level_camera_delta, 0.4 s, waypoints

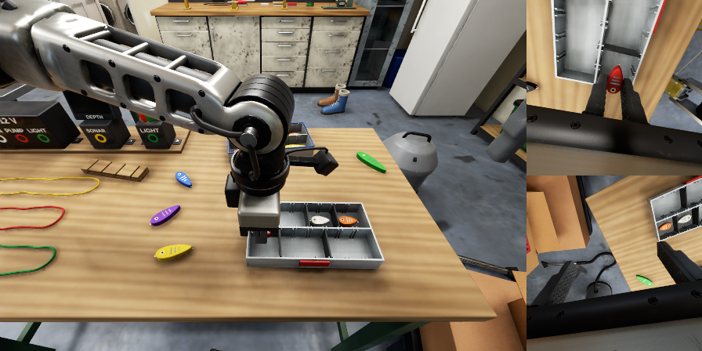R 307 137 168, 0 100 0, -98 0 18, 110. L -4 314 192, 0 100 0, -3 0 -100, 20. Base. Head 6 45. Camera 1225, 0 70 71, 100 0 0

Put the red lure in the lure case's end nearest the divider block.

R500500500 L502512498500499500494 E499500
